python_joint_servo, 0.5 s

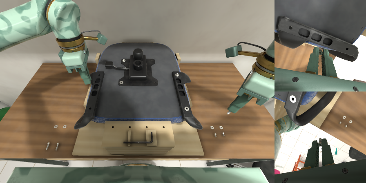R joints 95 72 -75 137 156 -129 -109, 287 -282 1096, -16 1 -99, 68 -73 -12, 8. L joints 92 43 -78 111 -127 128 123, 411 185 1073, -14 0 -99, -97 -19 14, 9. Torso joints 362. Base. Head 0 54. Camera 131 0 1388, 58 0 -81, 0 -100 0
right.servo_j([1.652, 1.263, -1.301, 2.398, 2.719, -2.255, -1.908])
right.gripper.move(0.008)
left.servo_j([1.607, 0.759, -1.366, 1.932, -2.225, 2.240, 2.153])
left.gripper.move(0.009)
torso.move(0.362)
base.move(0.000, 0.000, 0.000)
head.move(0.001, 0.948)

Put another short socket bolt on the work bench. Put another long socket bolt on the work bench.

right.servo_j([1.653, 1.466, -1.471, 2.358, 2.661, -2.256, -1.133])
right.gripper.move(0.000)
left.servo_j([1.698, 1.037, -1.497, 1.989, -2.121, 2.262, 1.505])
left.gripper.move(0.000)
